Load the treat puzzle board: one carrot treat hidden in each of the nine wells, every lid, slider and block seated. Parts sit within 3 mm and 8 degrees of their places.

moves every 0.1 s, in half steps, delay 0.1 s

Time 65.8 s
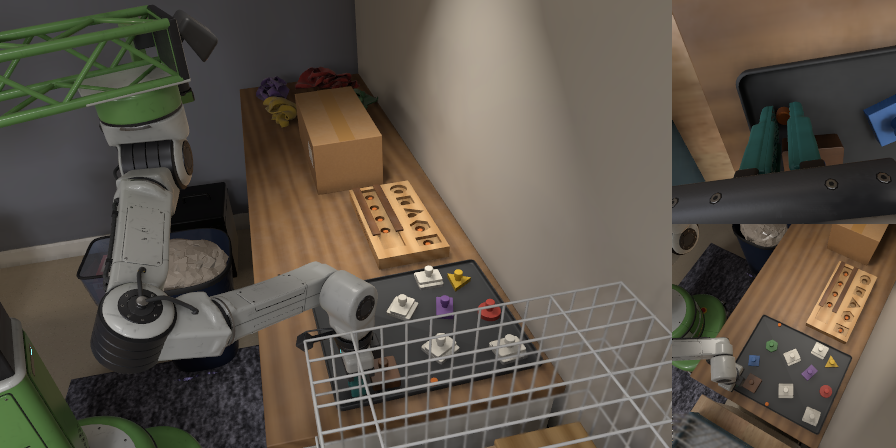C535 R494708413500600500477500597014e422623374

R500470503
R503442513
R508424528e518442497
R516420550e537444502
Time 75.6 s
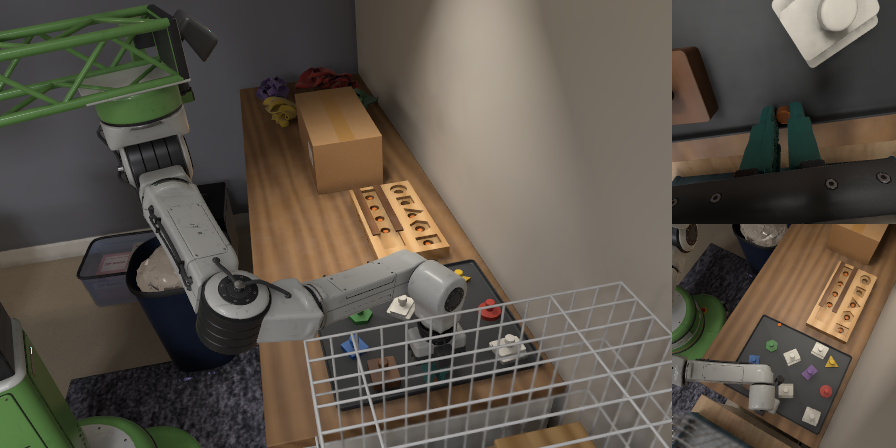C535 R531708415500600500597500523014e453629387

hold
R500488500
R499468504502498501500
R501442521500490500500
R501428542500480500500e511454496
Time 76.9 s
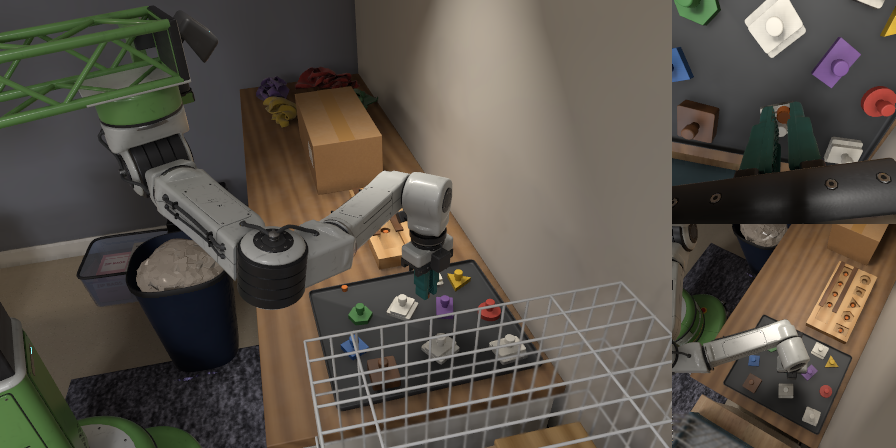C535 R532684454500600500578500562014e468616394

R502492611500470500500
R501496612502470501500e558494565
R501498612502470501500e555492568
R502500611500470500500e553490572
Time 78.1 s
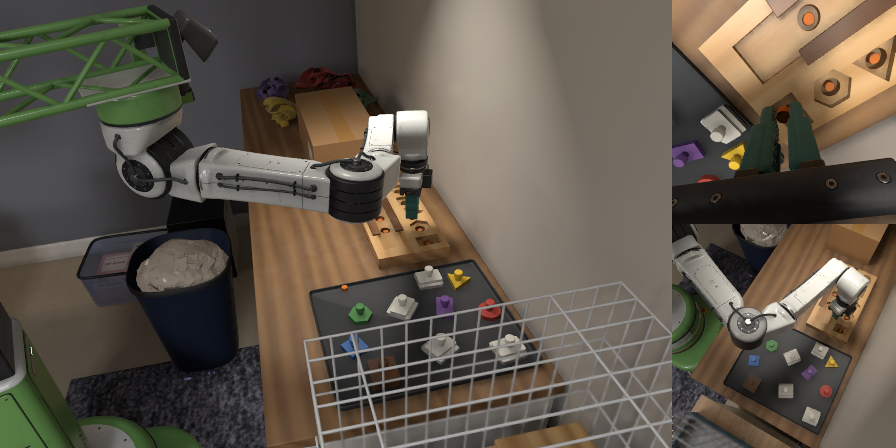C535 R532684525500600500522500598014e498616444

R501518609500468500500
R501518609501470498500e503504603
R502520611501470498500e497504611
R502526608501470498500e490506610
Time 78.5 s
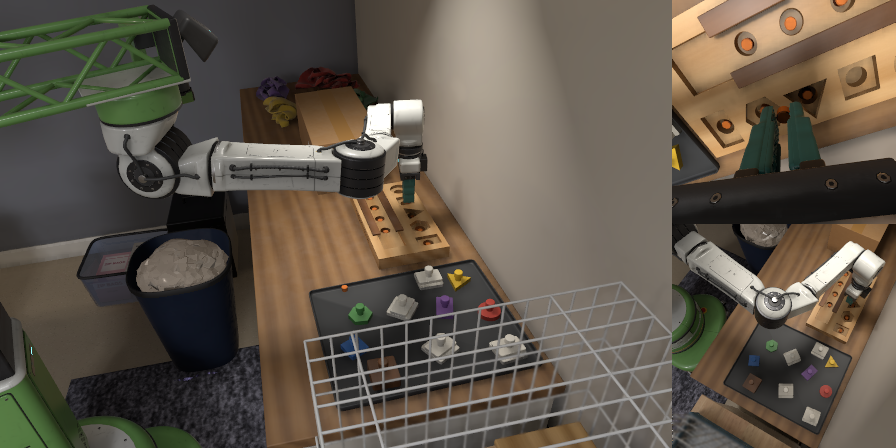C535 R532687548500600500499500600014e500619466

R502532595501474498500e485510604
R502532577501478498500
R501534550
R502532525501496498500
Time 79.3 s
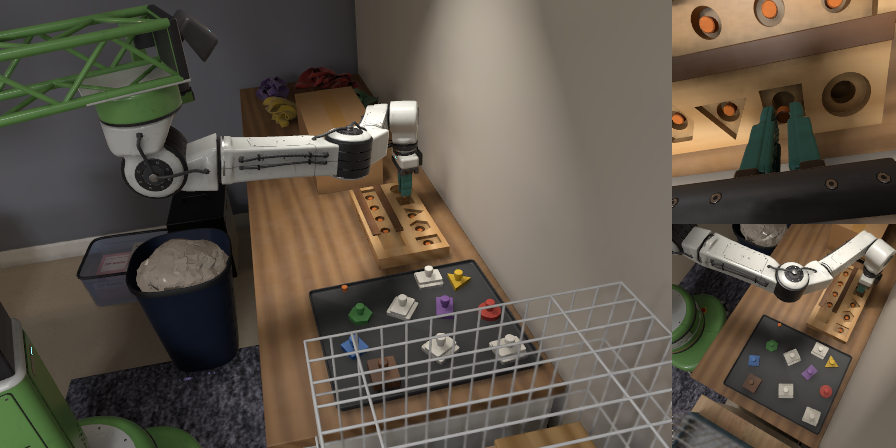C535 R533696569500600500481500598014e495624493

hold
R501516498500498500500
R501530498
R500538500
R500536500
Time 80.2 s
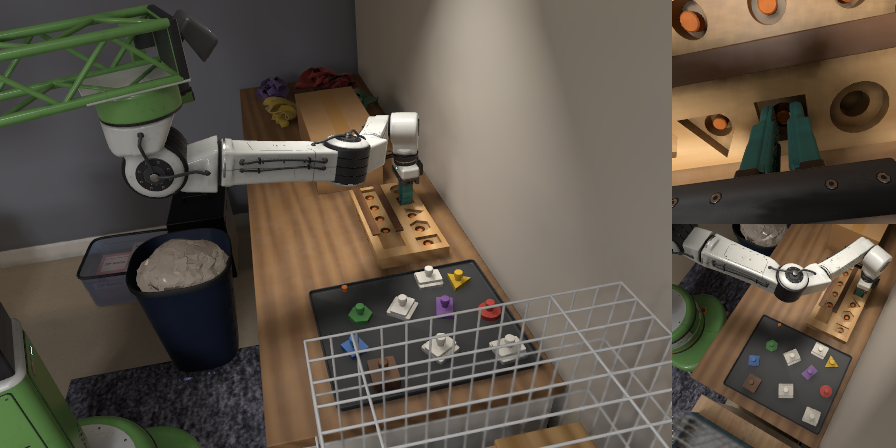C535 R533705569500600500480500598014e494628494

hold
hold
hold
hold
R500492500
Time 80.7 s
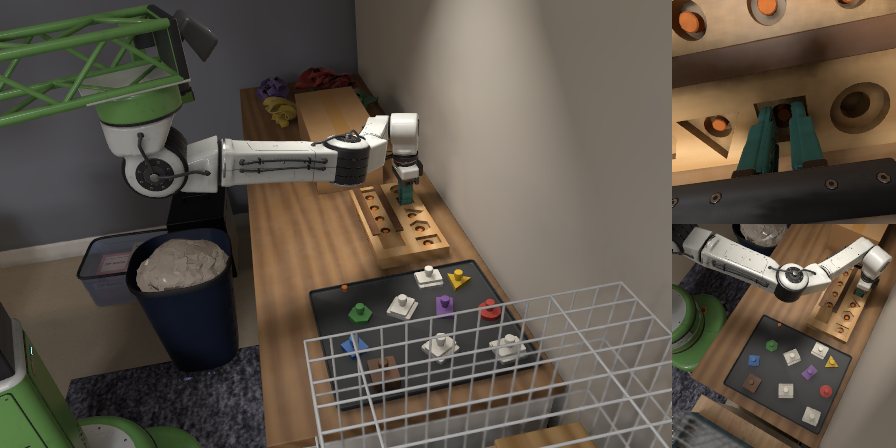C535 R533705569500600500480500598017e494628494

R500482500e507478498
R500472500
R501466498
R500470500
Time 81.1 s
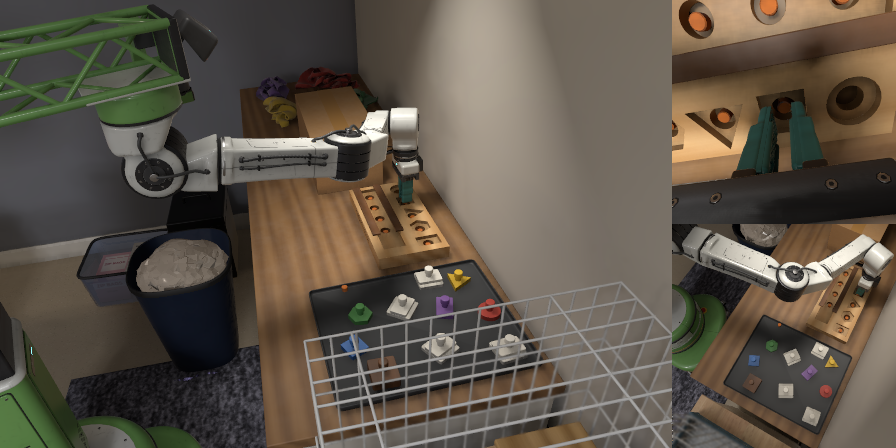C535 R533699569500600500480500598017e495625493

R500478500
R500490500
hold
hold
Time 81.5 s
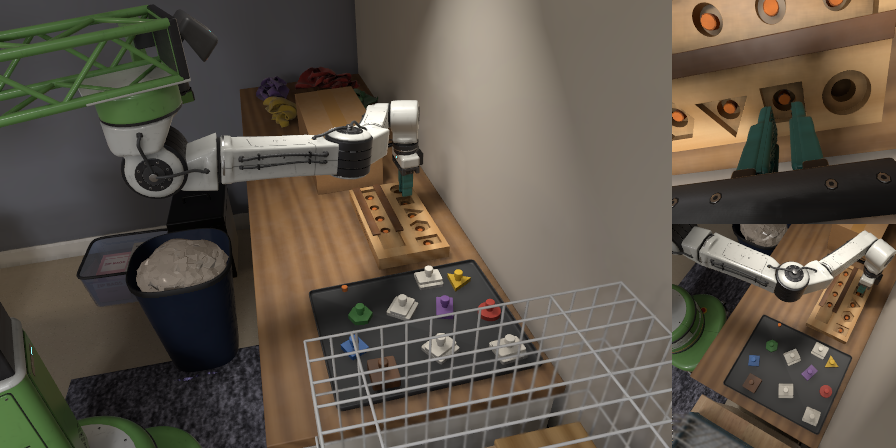C535 R533696569500600500480500598017e496623493

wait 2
Re497488503
Re496484505
Re495480506
Re495482506
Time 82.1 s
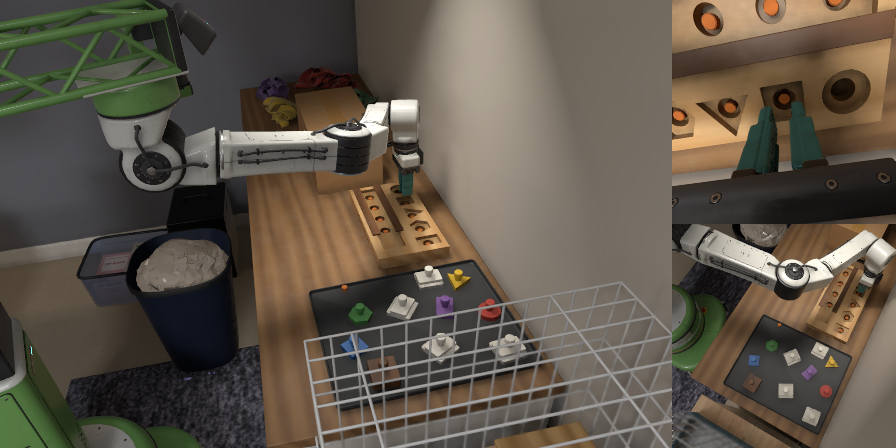C535 R533696569500600500480500598017e495622493

Re495482506
R500502500
R500500500e499488502
Re501492498
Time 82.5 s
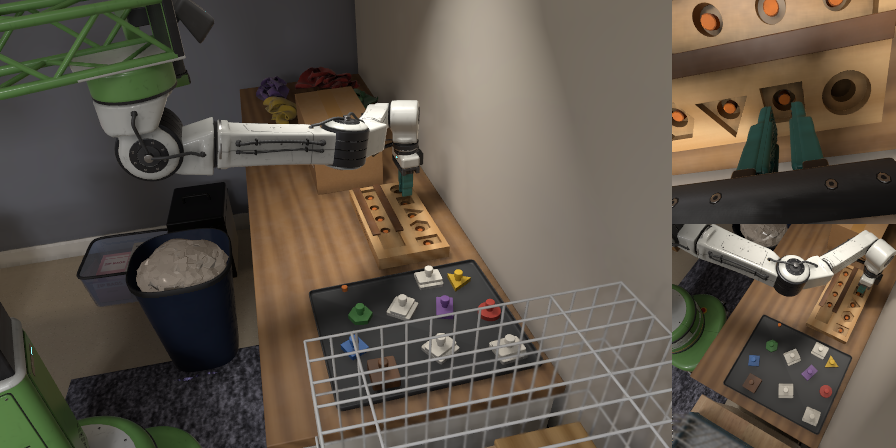C535 R533696569500600500480500598017e494619495

R500500500
hold
hold
hold
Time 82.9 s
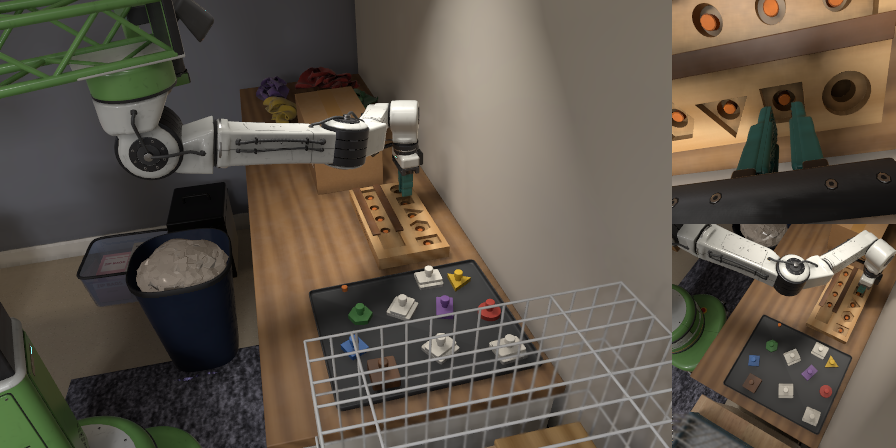C535 R533696569500600500480500598017e494618495

R498484499
R497468495500498500500
R486466470500486500500
R470478445500474500507
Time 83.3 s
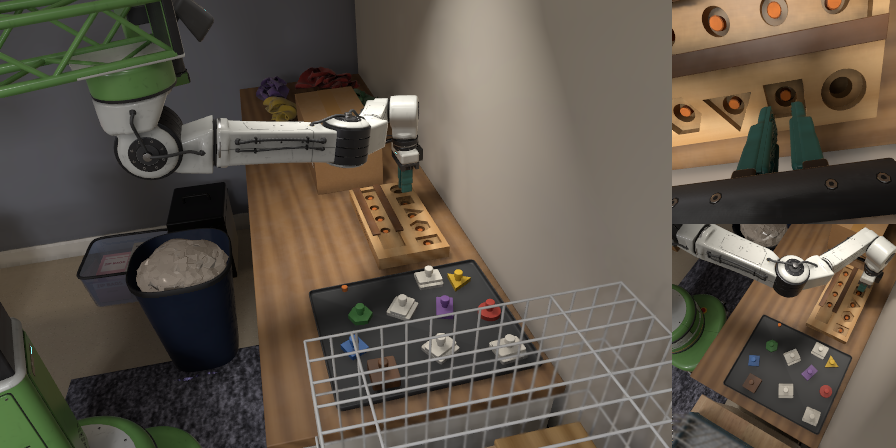C535 R532691568500600500478500598017e495617493

R463488428500466500500e523482405
R460494429499462502500e517482413
R460498429499460502500e512484416
R460502429499460502500
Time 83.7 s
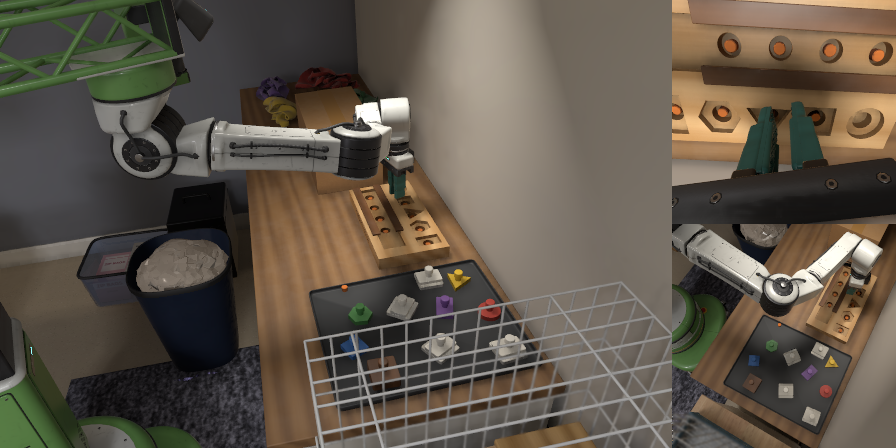C535 R525689554500600500455500589018e499614475

R460502429499460502500
R460504429499462502500
R462504427499462502500
R462506430499460502500e493486430
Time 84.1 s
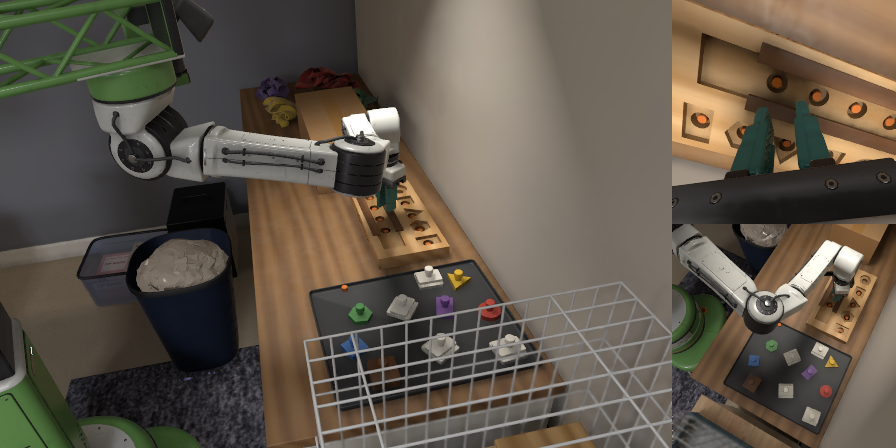C535 R517689539500600500431500573024e500613458

R462506430500460500500e490482430
R462506430500462500500e487484430
R460508429499462502500e485484430
R460508429499460502500
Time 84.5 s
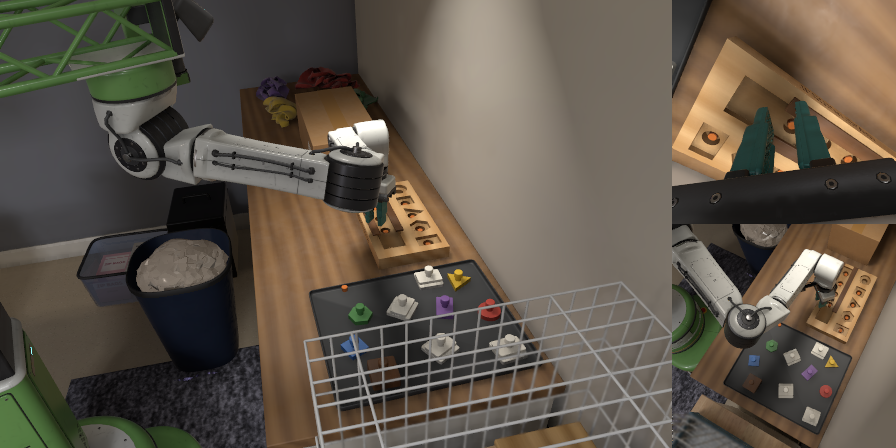C535 R509689524501600500413500550024e497611443

R462508430499460502500
R462510430499462502500
R462512430500462500500
R462512430500462500500
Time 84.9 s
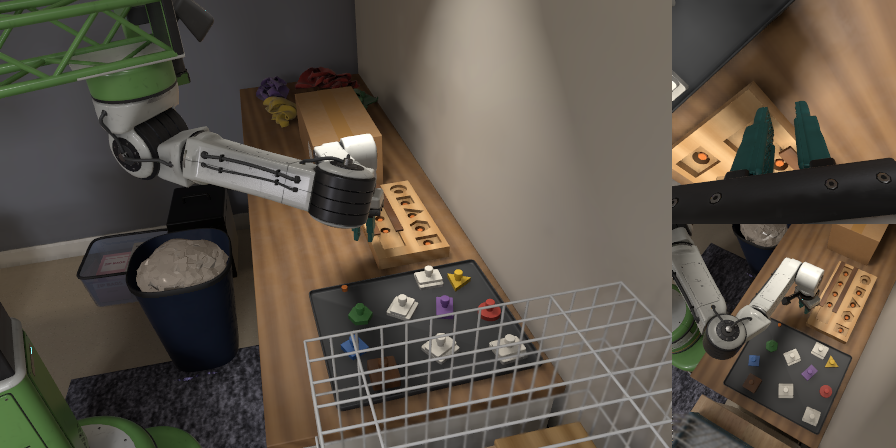C535 R501691509500600500403500523024e493609429

R462512430500462500500e470478442
R463514431499462502500e470472445
R463520431499464502500
R465524438500468500500
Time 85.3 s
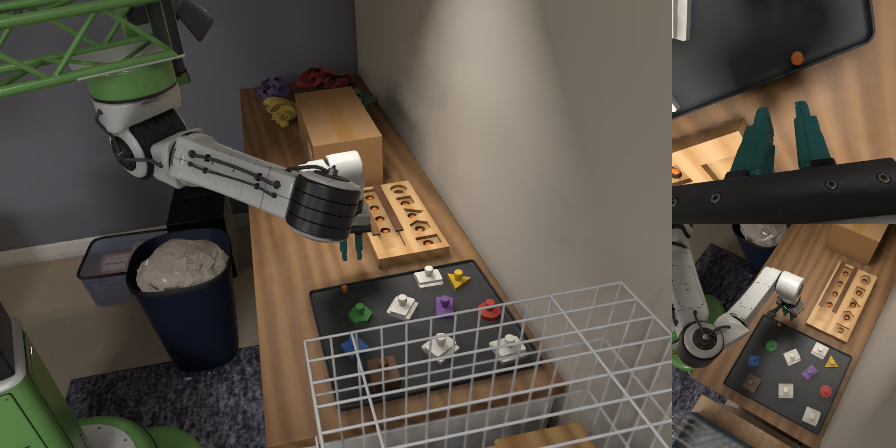C535 R493693494500600500400500495024e487605416

R474526456500478500500
R485526475
R493520489
R498510496500500500500
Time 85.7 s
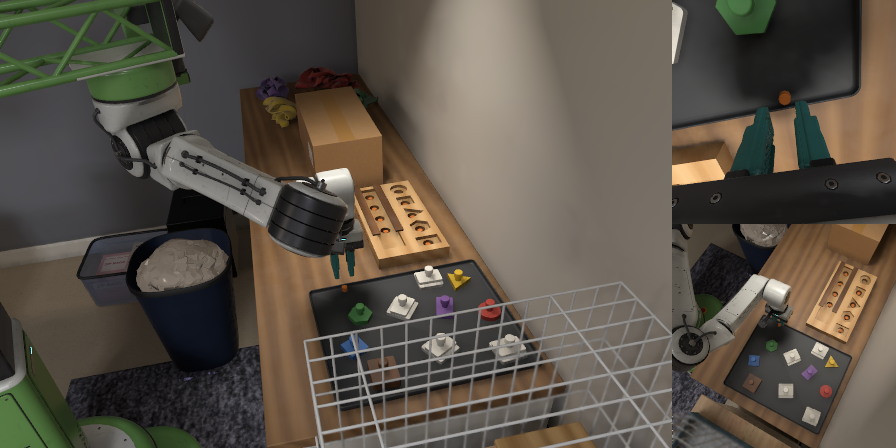C535 R488698486500600500402500482024e481606408

hold
hold
R500516503
R502532504
R500542503
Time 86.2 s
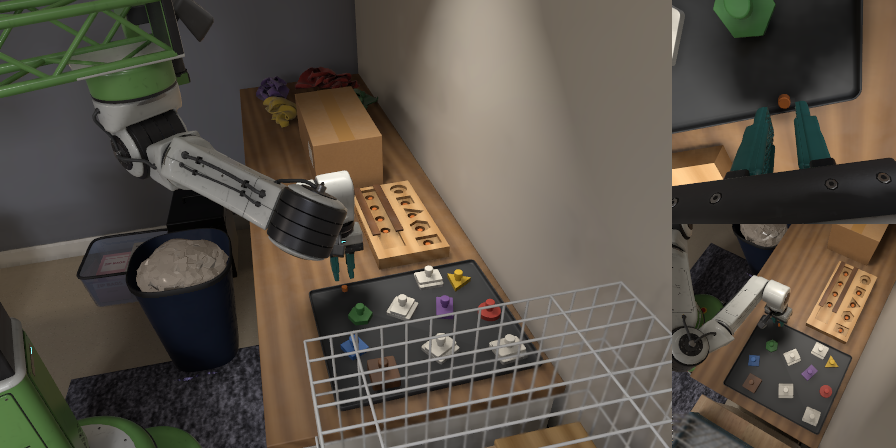C535 R488700486501600500402500482024e481607408

R500542500
R500530500
R500518500
hold
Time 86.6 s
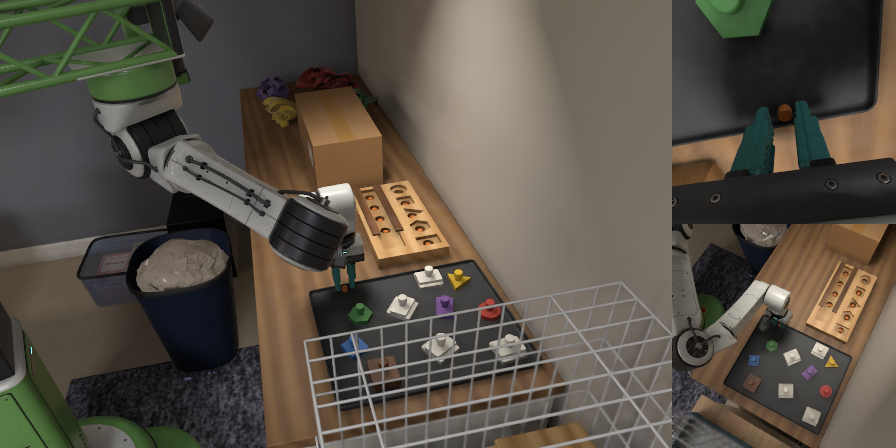C535 R488707486500600500402500482024e481613409

hold
R500506500500500500491
hold
hold
hold
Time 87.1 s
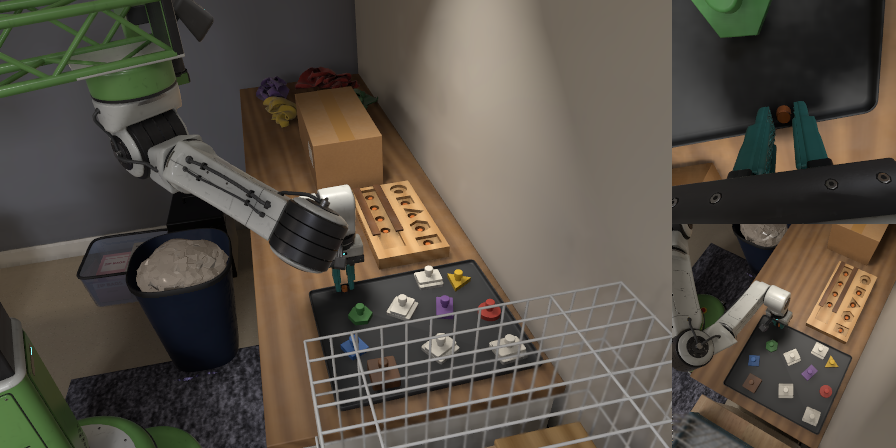C535 R488708486500600500402500482017e481614409

hold
R503506500500500500496
hold
hold
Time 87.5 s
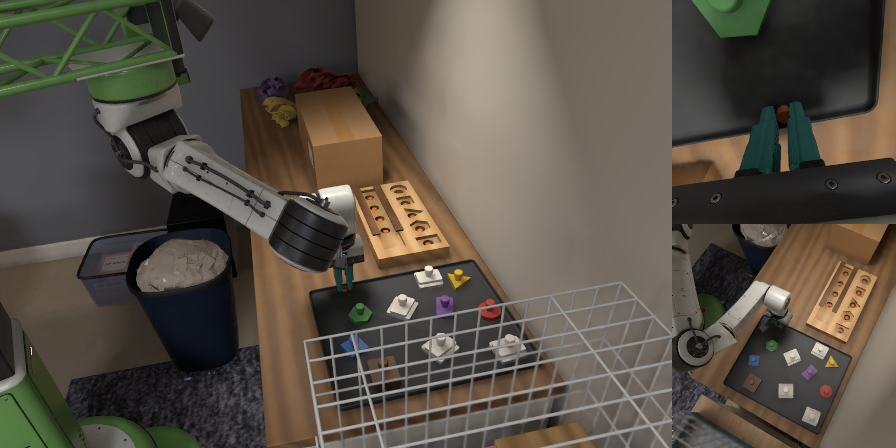C535 R488708486500600500402500482014e481614409

hold
R503496500498500499497
R503484500
R500472500
R498468499
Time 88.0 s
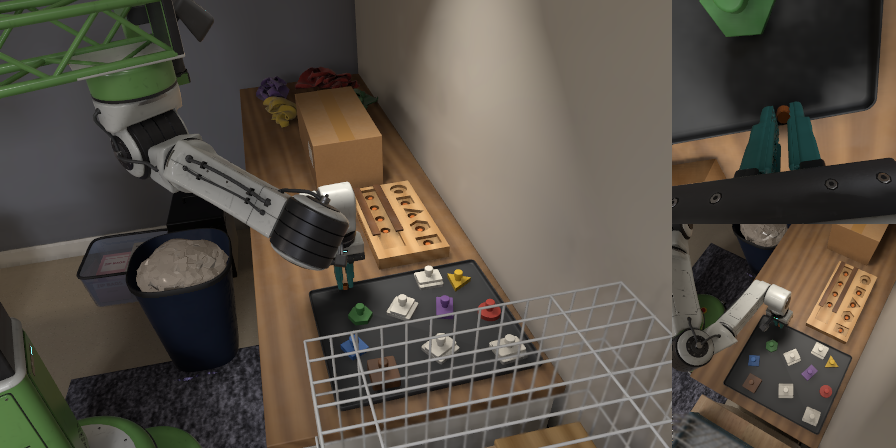C535 R489705486500600500402500482014e481612409

R497472500
R500478500
R500490500
R500498500
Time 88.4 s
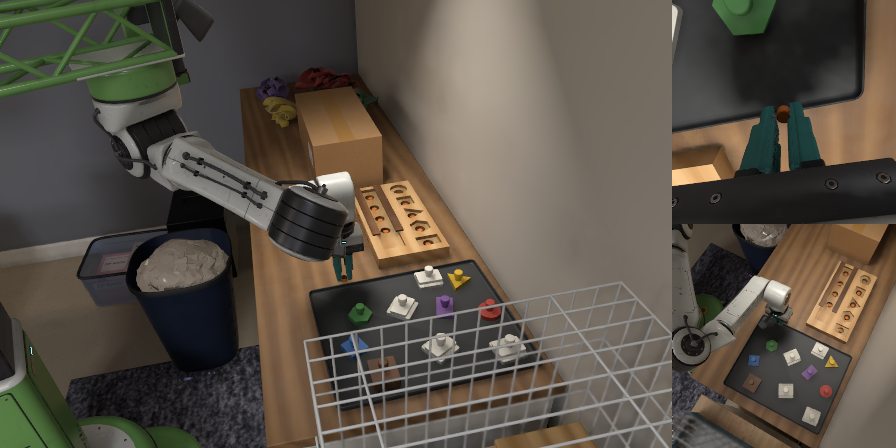C535 R488700486500600500402500482014e481608408

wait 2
R500500500
Re503490500
Re503494500
Re501500498
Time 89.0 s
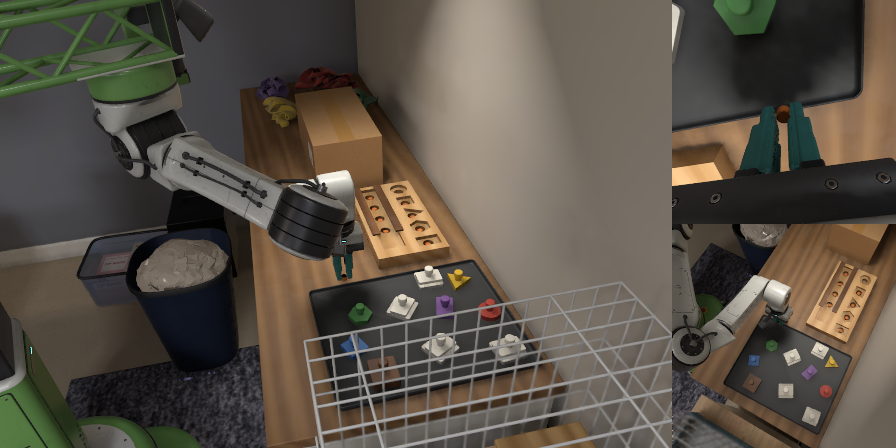C535 R489699486500600500402500482014e481607408

Re500502497
Re498500493
Re498500493
R500502500
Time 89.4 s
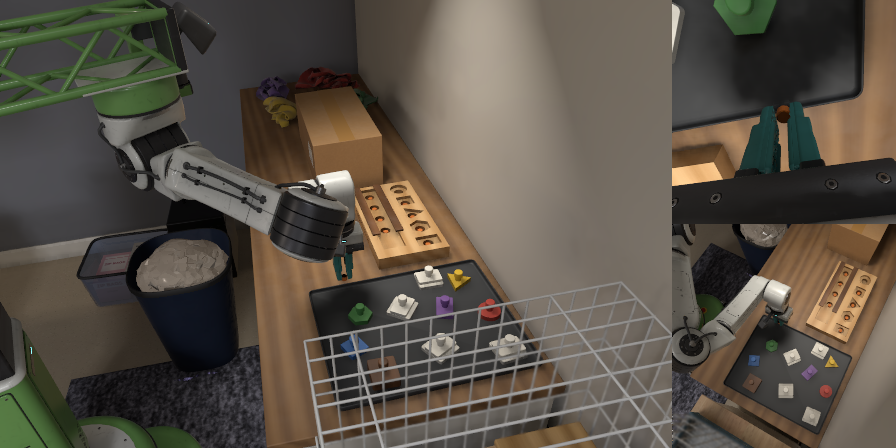C535 R488699486500600500402500482014e481609407

Re500500497
hold
hold
hold
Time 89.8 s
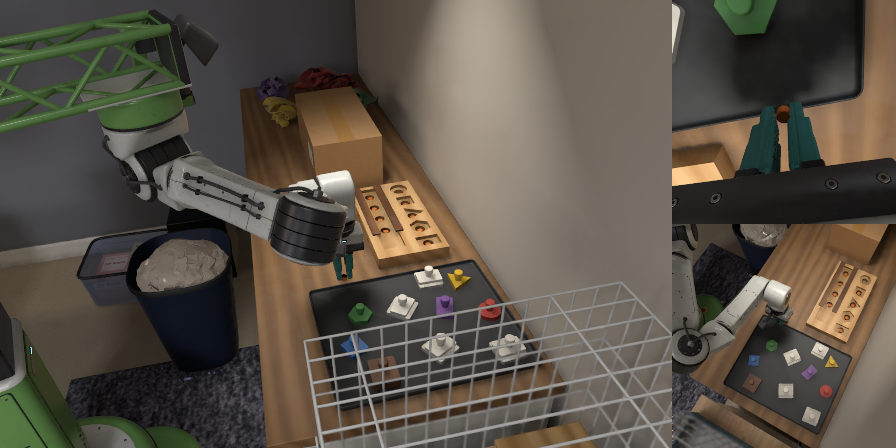C535 R489699486500600500402500482014e481609407

hold
R501488506
R506474515500504500500
R517470540500516500500
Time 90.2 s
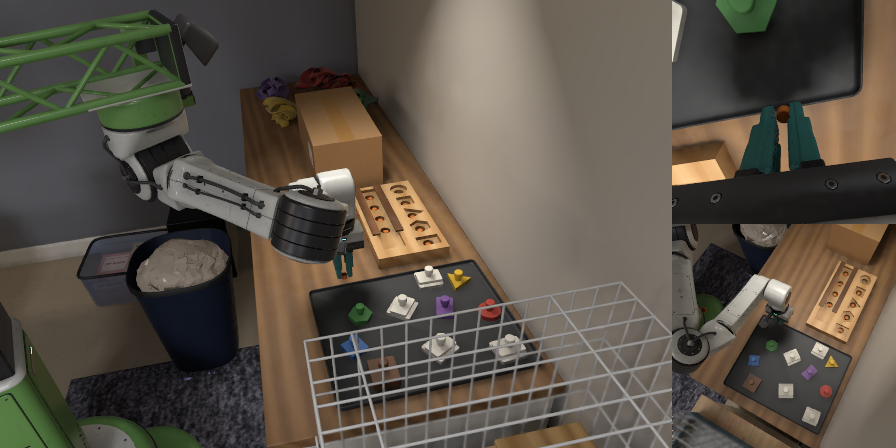C535 R489697487500600500402500482014e481609407

R528476564500528500500
R532482581500534500500e546496566
R534486585500538500500
R534490585500538500500
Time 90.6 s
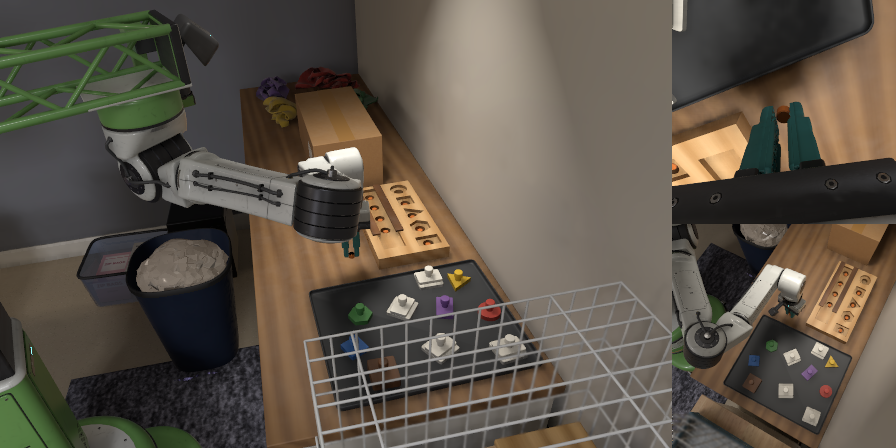C535 R495692503500600499400500506014e490608422

R535492583501538498500
R537492584501538498500
R537492584501538498500e529504578
R534496585500538500500e525502583
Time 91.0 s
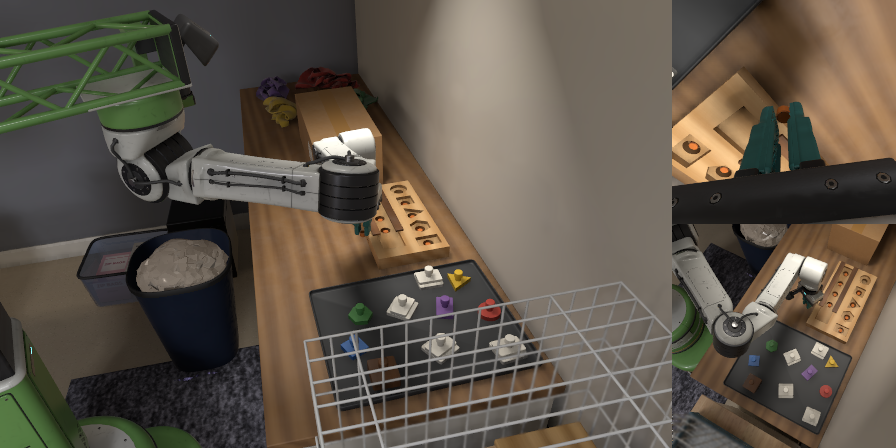C535 R503690521500600500406500533014e497610438

R534496585501538498500e521502582
R537496584501538498500
R537496584501538498500
R537500584501538498500
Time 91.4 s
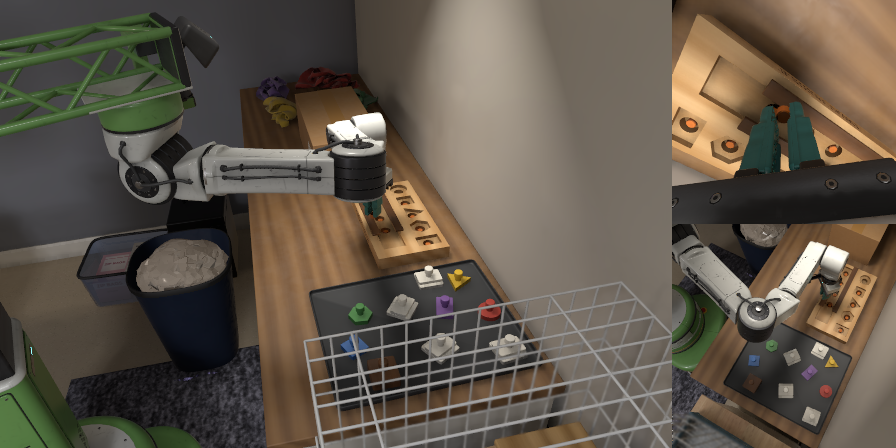C535 R509689536500600499417500555014e500612451

R534502585501538498500
R534502585500538500500e500502591
R535502586501538498500e495500589
R537502584501538498500e491504593
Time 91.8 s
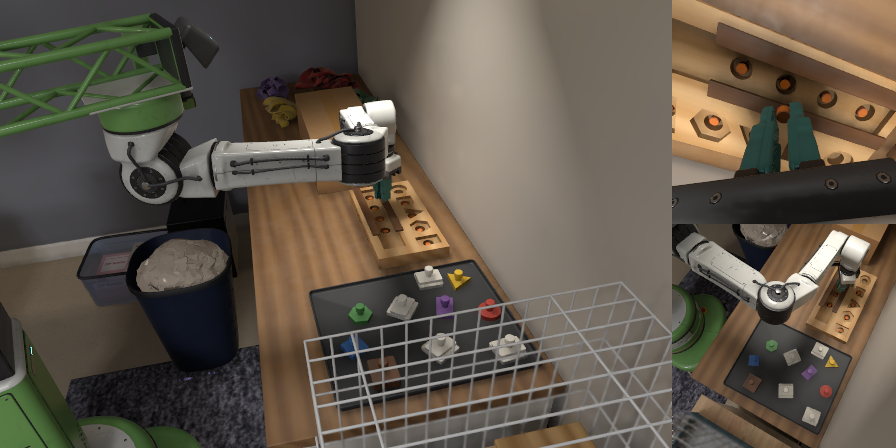C535 R517689555500600499436500577014e501614470

R537506584501538498500e483508590
R535512583501538498500e480514597
R535512583501538498500e472508601
R533520579501534498500
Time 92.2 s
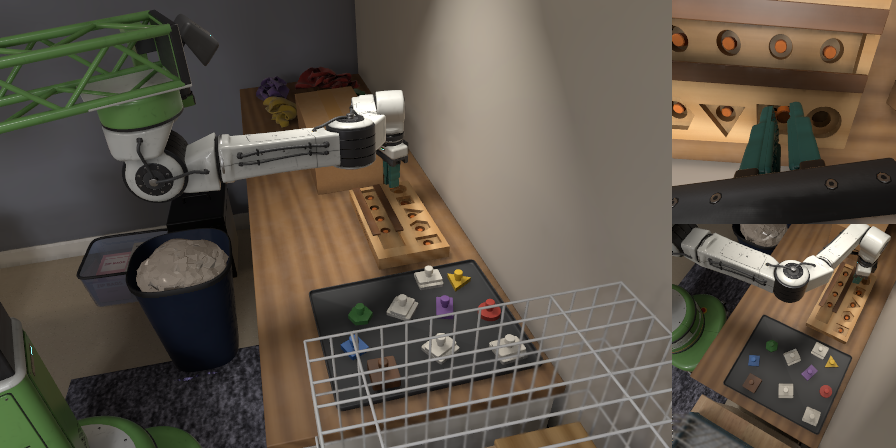C535 R525690575500600499463500593014e496617495

R530524571501528498500
R519532546501518498500
R511532522501508498500
R506520505
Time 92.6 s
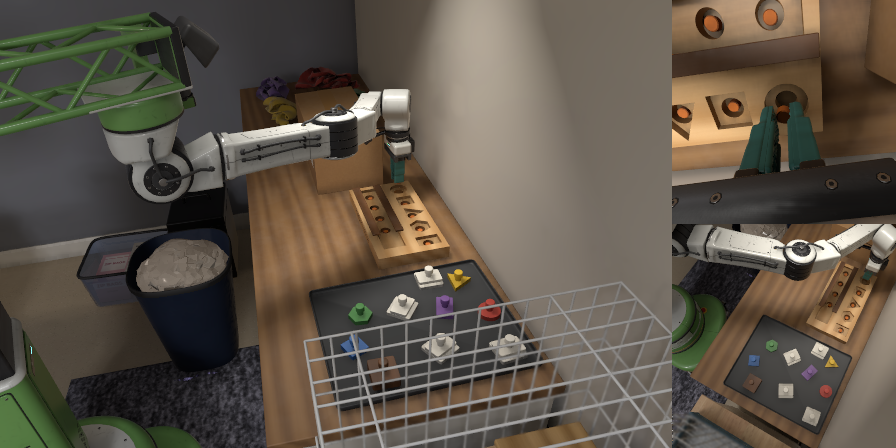C535 R529696585500600500477500597014e488622511

R503508503
hold
hold
hold
R498516499
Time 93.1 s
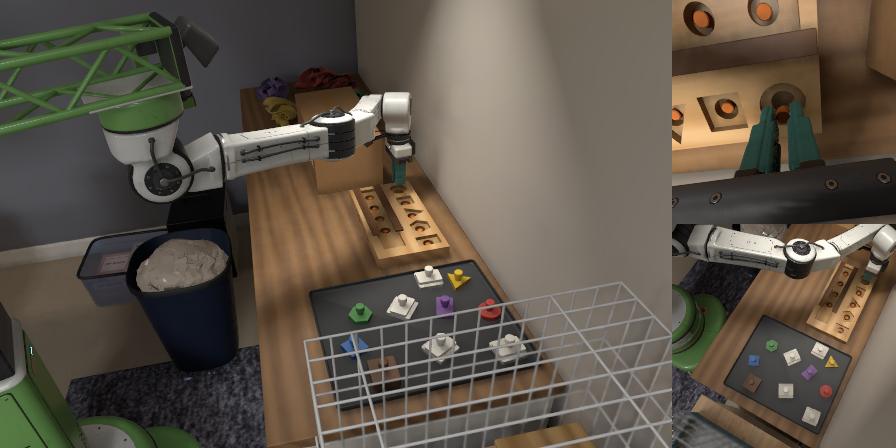C535 R530697585500600500477500597014e488623512

R498530499
R500538500
R502536501
R500526500
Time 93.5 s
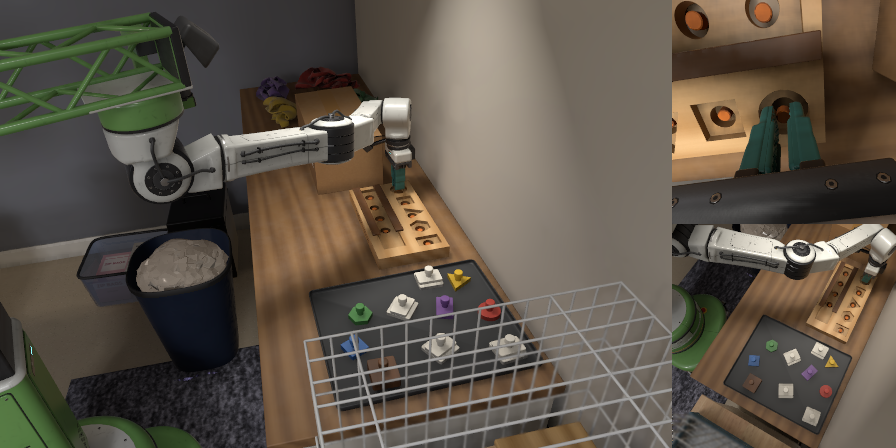C535 R529701585500600500477500597014e487626513

R500514500500500500510
R500504500500500500503
hold
hold
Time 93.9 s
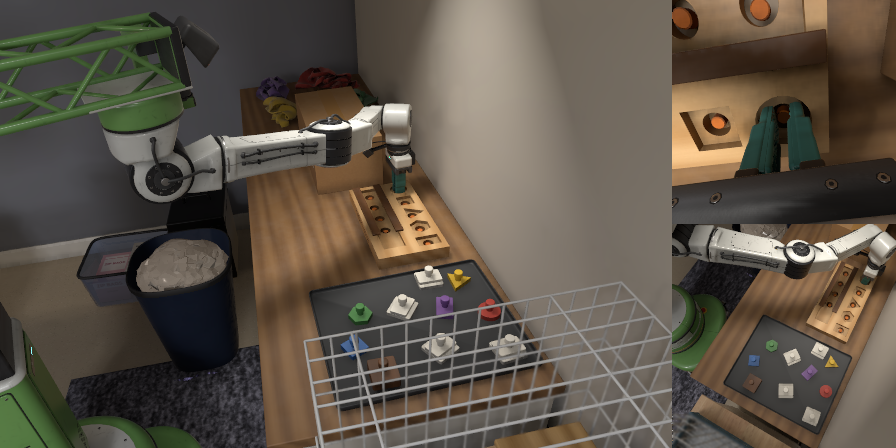C535 R529705585500600500477500597014e485628514

hold
hold
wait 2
R500486500
R502470494e514472483
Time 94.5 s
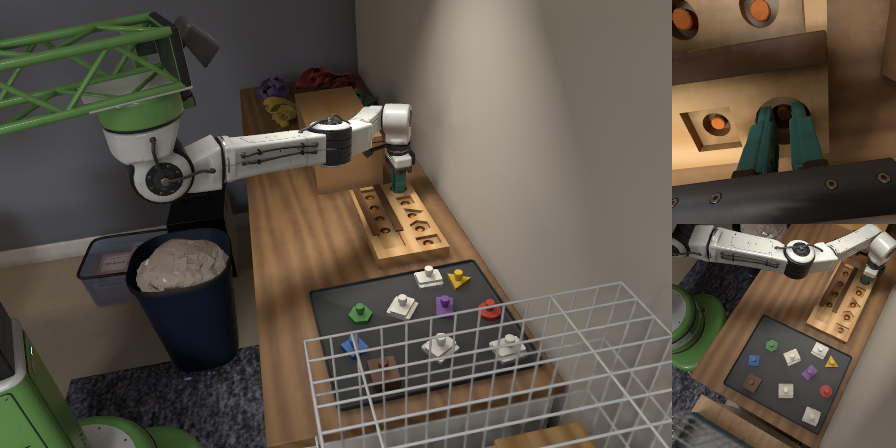C535 R529705585500600500477500597017e485628514

R504454470500498500500e535460448
R507450441500494500517e550458417
R510456415500490500500e552464390
R512468401500488500500e545470385
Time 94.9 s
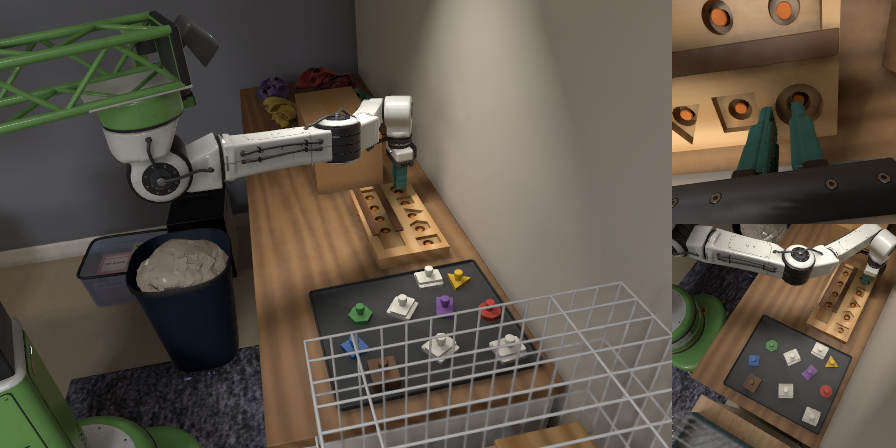C535 R531695577500600500474500596017e495620498

R512480394500488500500e535476381
R512486391499488502500e526480389
R513490389499488502500e516482389
R513494389499486502500e509486394
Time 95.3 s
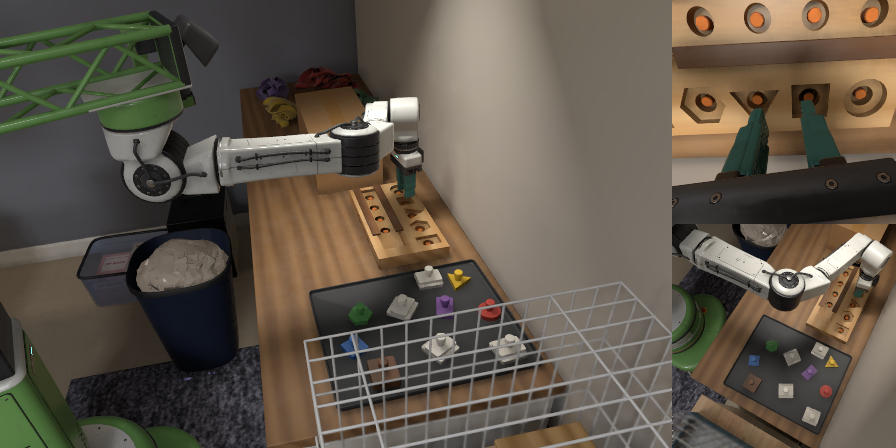C535 R533690558501600500466500594034e500616480

R513496389499486502500e503486396
R512498391499488502500e497486402
R512498391500488500500e492486403
R512500391500488500500e487488406
